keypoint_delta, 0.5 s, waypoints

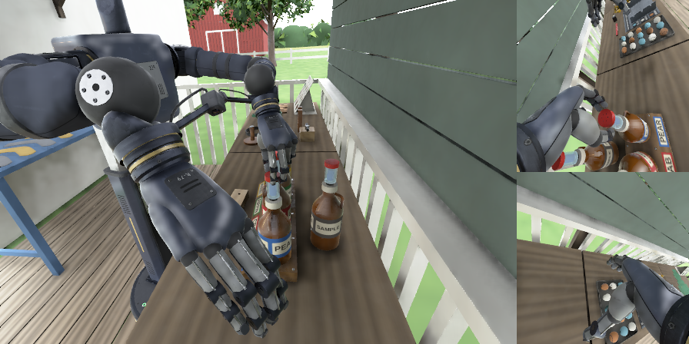R -51 236 192, 0 100 0, 76 0 -65, 96, tips 15 -26 115, 21 120 115, 4 120 116, -13 121 113, -28 116 93. L 16 278 498, 0 100 0, -31 0 95, 44, tips 15 -17 124, 24 -76 125, 6 -77 125, -10 -40 62, -22 -40 55. Base. Camera 583, -3 48 88, 100 6 0

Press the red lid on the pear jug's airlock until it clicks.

R500500500t500500500m500500500r500500500l500501499 L500468500498499504501499496t500500500i499499500m500499500r500501504l501500503 B500500500
